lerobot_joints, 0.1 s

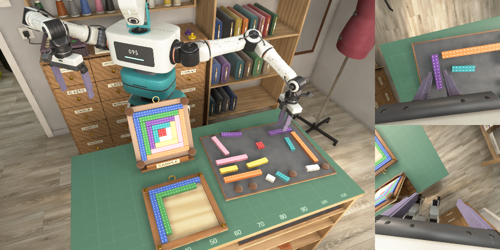R joints 126 29 -99 94 -59 97 -116, 424 -117 343, 0 0 -100, 0 -100 0, 128. L joints 79 131 -108 76 -76 67 -113, -10 735 55, 0 0 -100, 81 58 0, 35. Torso joints 392. Base. Camera 1060 620 939, -69 -27 -68, -36 93 0
{"right_j1.pos": 125.6, "right_j2.pos": 29.5, "right_j3.pos": -99.0, "right_j4.pos": 94.2, "right_j5.pos": -58.7, "right_j6.pos": 96.6, "right_j7.pos": -115.8, "right_grip.pos": 100, "left_j1.pos": 79.0, "left_j2.pos": 130.9, "left_j3.pos": -107.6, "left_j4.pos": 76.2, "left_j5.pos": -75.9, "left_j6.pos": 67.2, "left_j7.pos": -113.0, "left_grip.pos": 27, "t1.pos": 391.9, "forward.pos": 0.0, "left.pos": 0.0, "turn_left.pos": 0.0}

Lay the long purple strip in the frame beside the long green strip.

{"right_j1.pos": 125.6, "right_j2.pos": 29.5, "right_j3.pos": -99.0, "right_j4.pos": 94.2, "right_j5.pos": -58.7, "right_j6.pos": 96.6, "right_j7.pos": -115.8, "right_grip.pos": 100, "left_j1.pos": 79.3, "left_j2.pos": 130.9, "left_j3.pos": -108.5, "left_j4.pos": 76.7, "left_j5.pos": -76.1, "left_j6.pos": 66.4, "left_j7.pos": -112.7, "left_grip.pos": 27, "t1.pos": 391.9, "forward.pos": 0.0, "left.pos": 0.0, "turn_left.pos": 0.0}
